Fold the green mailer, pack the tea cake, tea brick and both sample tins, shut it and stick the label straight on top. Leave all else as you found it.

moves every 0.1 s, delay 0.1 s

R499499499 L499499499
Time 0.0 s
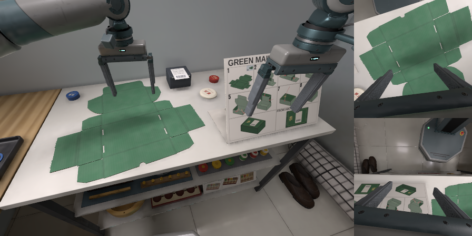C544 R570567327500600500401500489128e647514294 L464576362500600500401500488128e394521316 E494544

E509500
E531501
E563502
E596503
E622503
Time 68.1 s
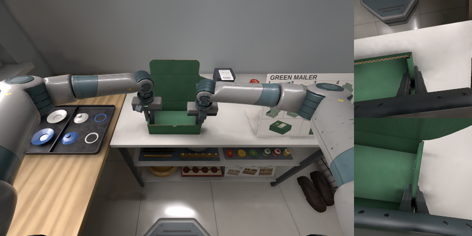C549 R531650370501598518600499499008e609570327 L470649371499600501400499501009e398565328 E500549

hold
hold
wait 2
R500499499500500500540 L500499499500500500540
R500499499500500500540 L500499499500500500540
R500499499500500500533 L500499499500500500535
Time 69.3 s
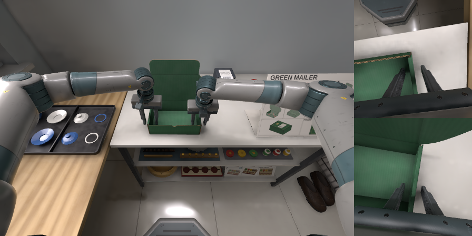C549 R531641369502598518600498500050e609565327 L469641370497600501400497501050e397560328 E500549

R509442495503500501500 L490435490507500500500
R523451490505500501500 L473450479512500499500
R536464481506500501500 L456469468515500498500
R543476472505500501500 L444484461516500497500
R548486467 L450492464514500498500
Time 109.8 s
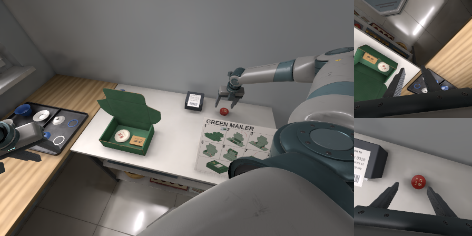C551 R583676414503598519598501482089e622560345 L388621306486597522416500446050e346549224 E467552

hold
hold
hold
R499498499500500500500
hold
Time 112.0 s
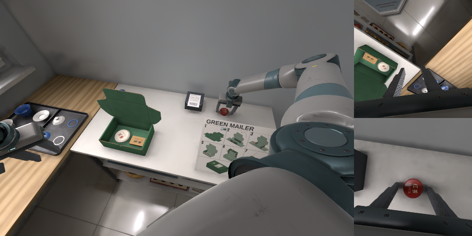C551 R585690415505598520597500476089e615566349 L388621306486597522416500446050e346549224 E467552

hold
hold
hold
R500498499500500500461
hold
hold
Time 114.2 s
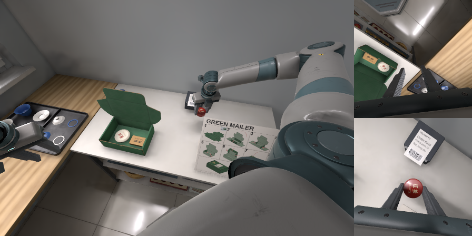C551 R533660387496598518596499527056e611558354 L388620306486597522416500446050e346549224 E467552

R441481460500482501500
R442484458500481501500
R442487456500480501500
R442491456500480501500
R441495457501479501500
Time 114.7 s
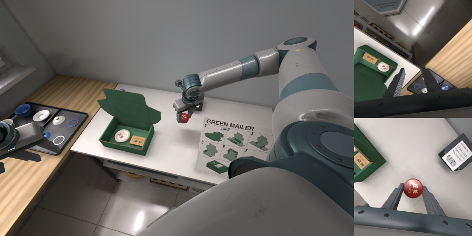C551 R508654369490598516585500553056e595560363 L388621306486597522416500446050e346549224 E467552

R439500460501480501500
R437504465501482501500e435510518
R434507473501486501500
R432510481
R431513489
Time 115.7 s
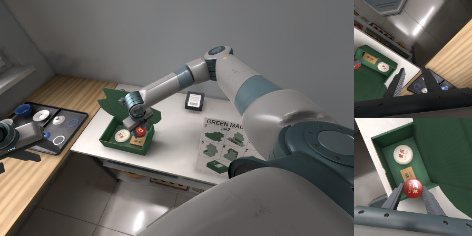C551 R450664357486598514569500572056e538571369 L388621306486597522416500446050e347549224 E467552

R488503502
hold
hold
hold
hold
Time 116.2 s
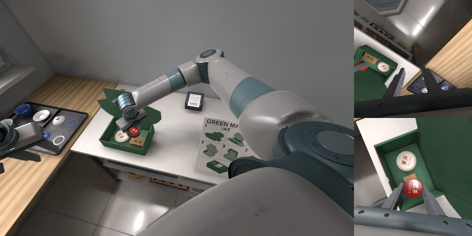C551 R447665357485598515569500572056e535572368 L388620306486597522416500446050e346549224 E467552

R501499500
R502500501
hold
hold
R502499500
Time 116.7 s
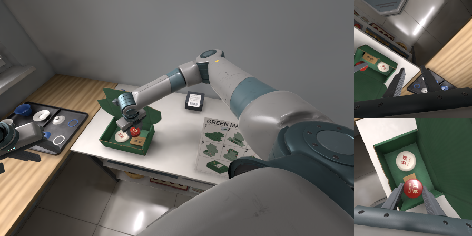C551 R447665358485598515569500572056e536572368 L388621306486597522416500446050e346549224 E467552

hold
hold
R501516499
R501532499
R501545499
R500545499
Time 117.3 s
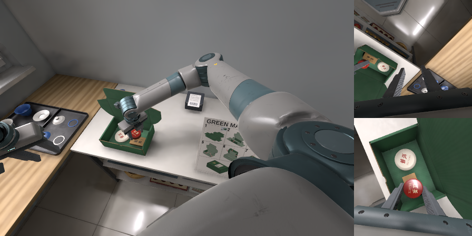C551 R447674358485598514569500572056e535578367 L388621306486597522416500446050e346549224 E467552

R501537499
R501525499
R501513499
hold
R501502499
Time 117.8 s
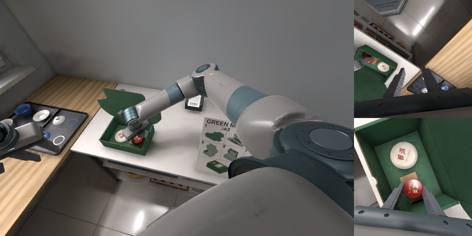C551 R447685358485598515569499572056e533584364 L388620306486597522416500446050e346549224 E467552

hold
hold
R501499500500500500500
hold
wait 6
R501499499500500500532
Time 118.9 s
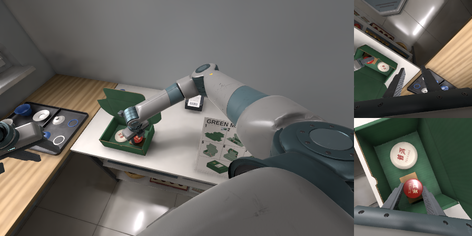C551 R447685358485598515569499572056e533584364 L388621306486597522416500446050e346549224 E467552

hold
hold
hold
R501493499
R501473499
R503450499500501501500
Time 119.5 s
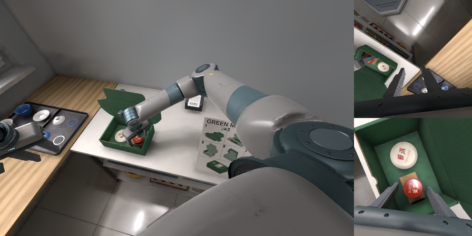C551 R447684358485598515569499572088e534582365 L388621306486597522416500446050e347549224 E467552

R510435497500506501500
R520431495501510501500
R529432494502513501500
R535434496502513501500
R539437499502512501500
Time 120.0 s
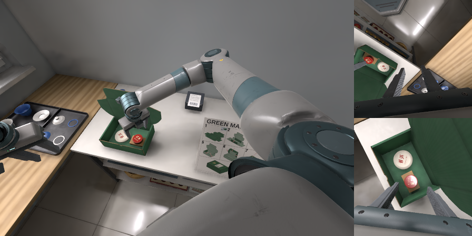C551 R454656356485597519577500564088e544568370 L388621306486597522416500446050e346549224 E467552

R543439503501511501500
R545440510
R546442516
R545444522e551463498
R542450522e549465496
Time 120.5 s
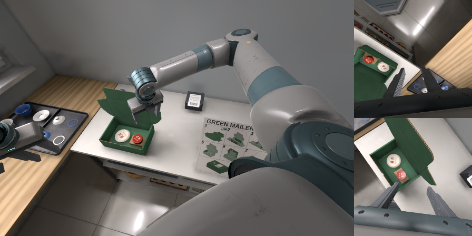C551 R472630360485596522584500554088e564552372 L388621306486597522416500446050e346549224 E467552

R529465515e532476496
R515483507
hold
hold
hold
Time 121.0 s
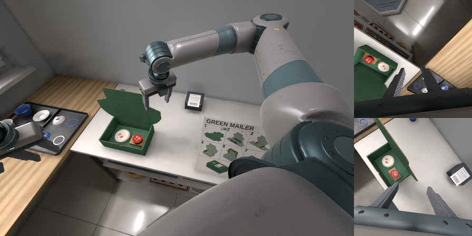C551 R481619365486597521584500554088e573546371 L388620306486597522416500446050e346549224 E467552

hold
hold
hold
R501498498
hold
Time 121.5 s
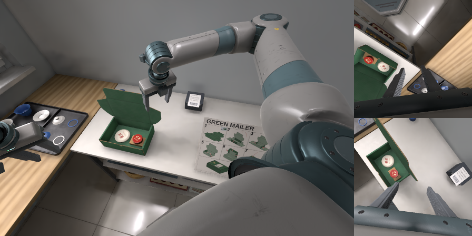C551 R481619365486597521584500554088e573546371 L388620306486597522416500446050e346549224 E467552

hold
hold
hold
B500504495
B500510486
B499518477
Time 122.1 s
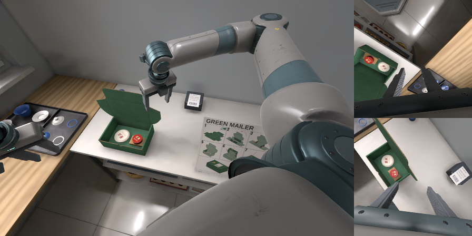C551 R481619365486597521584500554088e572546370 L388620306486597522416500446050e346549224 E467552

B499524469
R498499497501500500500 B499530460
B500536452
B500542445
B500547438
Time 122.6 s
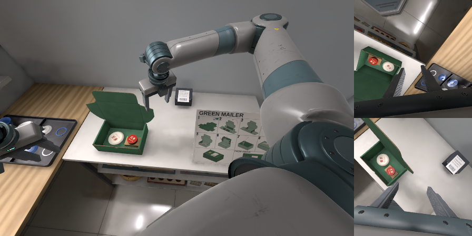C551 R481619365486597522584500554088e572546371 L388620306486597522416500446050e346549224 E467552

B500550433
B501554428
B501557425
B501559422
B501560420
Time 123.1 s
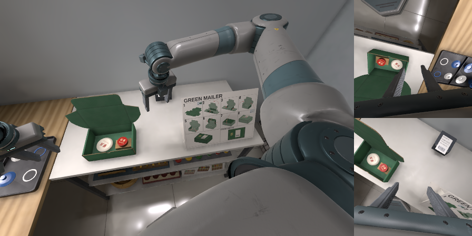C551 R481619365486597522584500554088e572546371 L388620306486597522416500446050e346549224 E467552

B501561419
B501560420
B502559421
B501557424
B501554427
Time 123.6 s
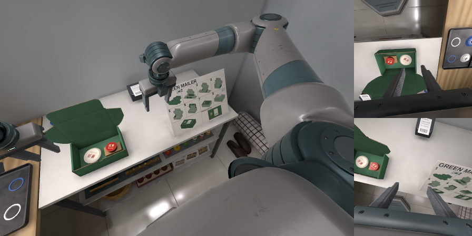C551 R481619365486597522584500554088e573546371 L388621307486597522416500446050e346549224 E467552

B501551432
B500547437
B499542444
B500537451
B500532458
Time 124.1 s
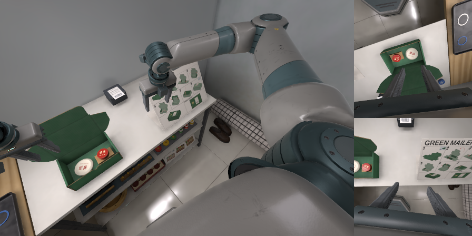C551 R481619365486597522584500554088e573546371 L388621306486597522416500446050e346549225 E467552

B499525466
B499518475
B500512485
R503499500 B500505493
hold
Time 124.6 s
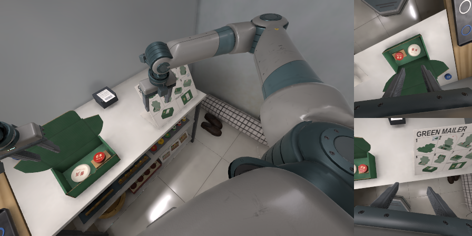C551 R481619365486597522584500554088e573546371 L388621306486597522416500446050e347549224 E467552

hold
hold
hold
hold
hold
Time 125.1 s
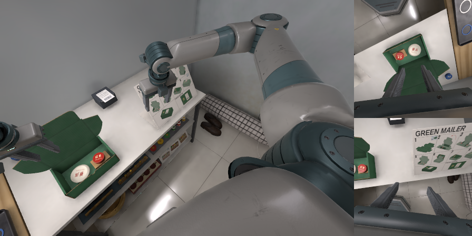C551 R481619365486597522584500554088e573546371 L388620306486597522416500446050e346549224 E467552

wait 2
R501500499 L501500499
R501504499e499506500 L501504499e500506501
R501511499e499512500 L501511499e500512501
R500518499e499519500 L500518499e500519501
R500524499e498525500 L500524499e500525501
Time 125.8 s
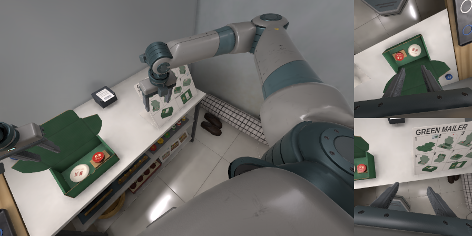C551 R481619365486597522584500554088e573546371 L388621306486597522416500446050e346549224 E467552

R500530499e498530500 L500530499e500530501
R501531499e499532500 L501531499e500531502
R501530499e499531500 L501530499e500531502
R501529499e499530500 L501529499e500530502
R501528499e499529500 L501527499e500529501
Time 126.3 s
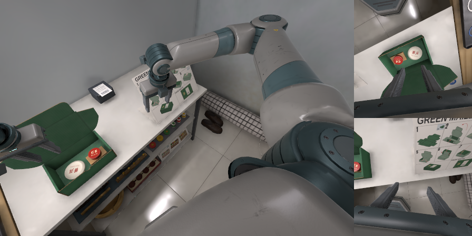C551 R481620365486597522584500554088e573547371 L388622306486597522416500446050e346550224 E467552

R500528499e499529500 L501528499e500529501
R500527499e499528500 L500526499e500528501
R500526499e499528500 L500526499e500528501
R501527499e499529500 L500527499e500529501
R501526499e499529500 L501527500e500529502
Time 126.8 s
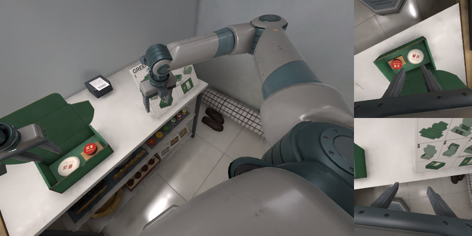C551 R481620365486597522584500554088e573547371 L388622306486597522416500446050e346550224 E467552

R501526499e499529500 L501526500e500529502
R500526499e499528500 L501526500e500528502
R500525499e499527500 L501524499e500527501
R500520499e499524500 L500520499e500525501
R501514499e499518501 L500514499
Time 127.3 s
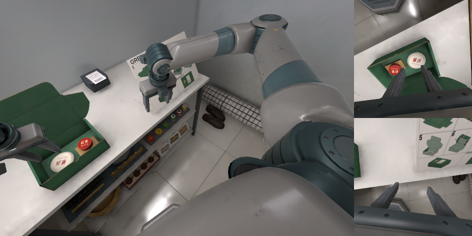C551 R481619365486597522584500554088e573546371 L388621306486597522416500446050e346549224 E467552

R501506499
hold
hold
E503499
L501500499 E519496
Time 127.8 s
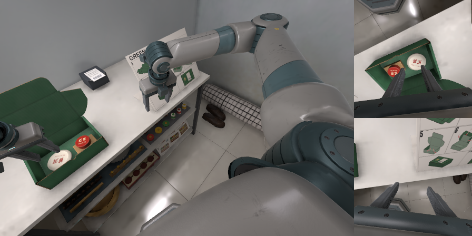C551 R482619365486597522584500554088e573546371 L388620307486597522416500446050e346549225 E467551

E548490
E583484
E612478
E629475
E632474
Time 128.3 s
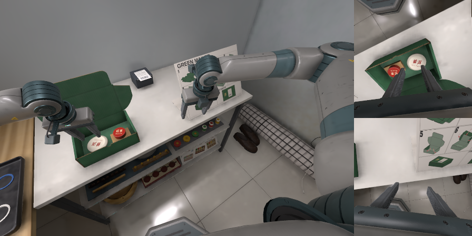C546 R541621360497597526599500513088e626548326 L432622347497597526401500487050e359551290 E492546

E620476
E594481
E559489
hold
hold
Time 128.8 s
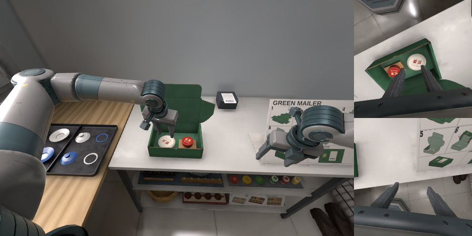C541 R597623326509597525594500466088e657550257 L494624365509597525406500534050e403553348 E520541

hold
hold
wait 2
R489494515496510507481 L500499499500500500539
R479489531492520514500 L496498501
R471485544490528518500 L477493509502499500500
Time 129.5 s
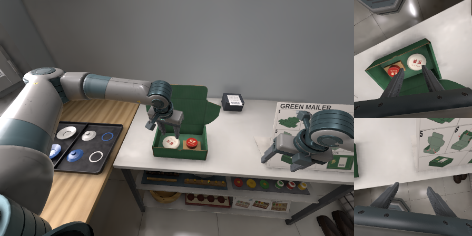C541 R596622328506597522591503460070e655550260 L496624365509597524406500535086e404553349 E520541

R469484547489530519500 L455487518503497499500
R467482547489530520500 L439482523504496499500
R467481547489530520500 L434480525505496499500
R467482547490530520500 L434480525505496499500
R468483548490530520500e471504535 L435481527505496499500
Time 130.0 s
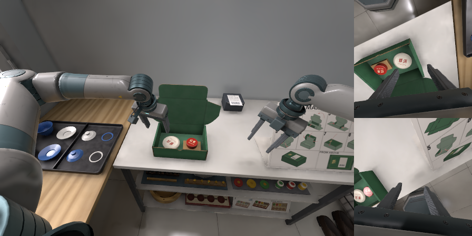C541 R583615348483598506561515422069e644551277 L475618373509595530405499531089e383551336 E520541

R469482549490530520500 L436483530505496499500
R469481550490530520500 L439485535506496499500e464496464
R469481550490530520500 L447490544506495499500e476498474
R469481550490530520500 L457497554507495499500e490500488
R470482550489530520500 L474506562506495499500e505504506
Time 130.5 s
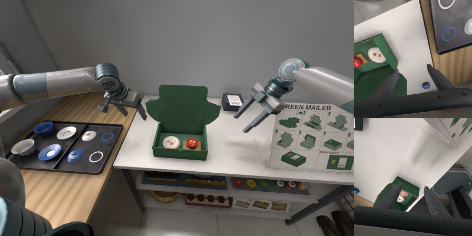C541 R569607371456590504515512402069e631554291 L449613389509592537403500525089e368550322 E520541

R473482548490528518500 L489512567506495499500e518506519
R481487534494520513500 L502518568506495499500e530508530
L511521568506496500500
R498497504500503502500 L515522567507496500500
L518522566507496499500
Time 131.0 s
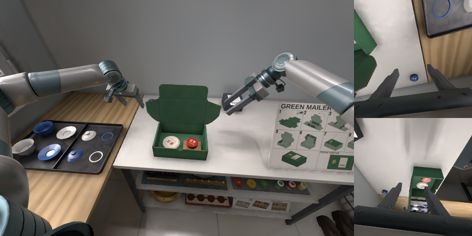C541 R560602386441580510483500401069e623555297 L446620418508589545402499518089e379553332 E520541

L518524566506496499500
R500499498 L518524566506496499500
L518524567506496499500
L518523566506496499500
L518522562506496499500
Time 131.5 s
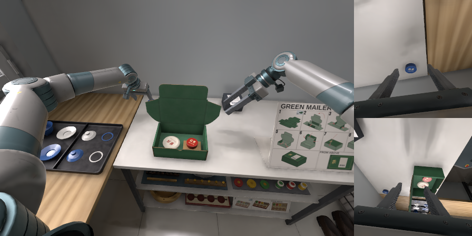C541 R560602386441580510483500401069e623555297 L452630448506585552401500513089e401560346 E520541

L517520558506496499500
L513515543505497500500
L509508523
hold
L503499500
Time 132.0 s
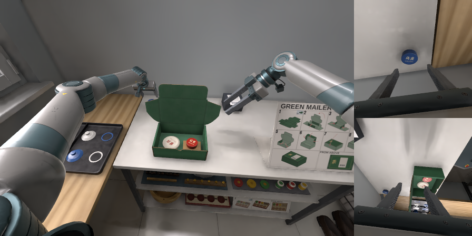C541 R560602386441580510483500401069e622555296 L456638468505583556400500508089e419566352 E520541

hold
hold
hold
hold
hold
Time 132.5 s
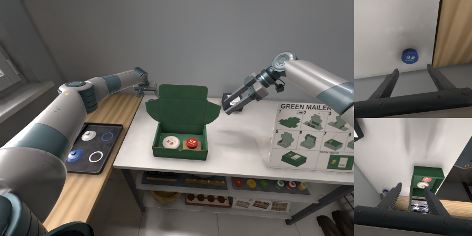C541 R560602386441580510483500401069e623555297 L457638468505582557400500508089e420566353 E520541

L501497497
hold
hold
L501498498
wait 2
L502516496
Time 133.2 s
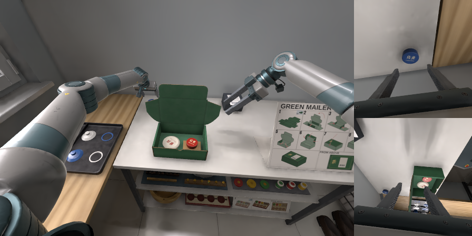C541 R560602386441580510483500401069e623555297 L457638468505582557400500508089e419566353 E520541

L503532494
L503537494
L503527496
L501514497
hold
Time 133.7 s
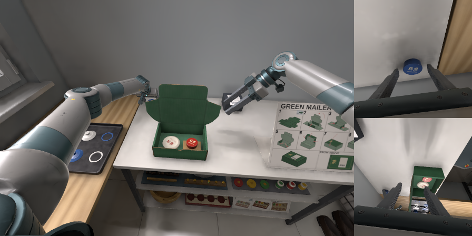C541 R560602386441580510483500401069e623555297 L458650467505582557400500508089e422572352 E520541

hold
hold
L501498498500500500461
hold
hold
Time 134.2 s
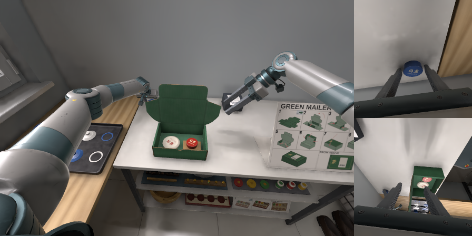C541 R560602386441580510483500401069e623555297 L458651467505582557400500508057e422572352 E520541

L500498498
L500494498
L499474493
L497453485501500500490
L493447470
L490454456e448471484
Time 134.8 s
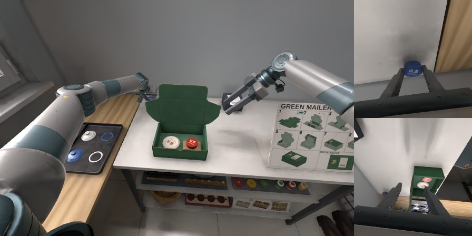C541 R560602386441580510483500401069e622555296 L457639463504581558400500508056e412566350 E520541

L487462445
L486465439
L485465435
L485464434
L485464434
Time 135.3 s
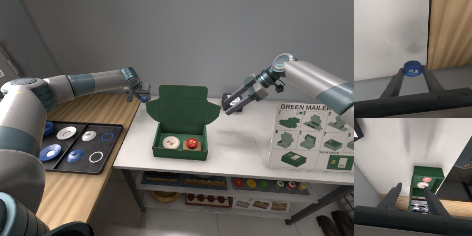C541 R560602386441580510483500401069e623555297 L451624437505581558400500508056e387556339 E520541

L485463434
L485464435
L485464435
L488466433
L493468432
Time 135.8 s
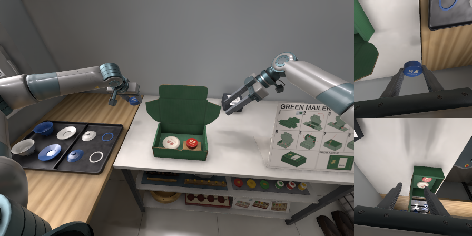C541 R560602386441580510483500401069e623555297 L445608410505581558400500508056e370551324 E520541

L508477433
Re497502502 L524489437e500494500
L542504448
L554517460
L562526472
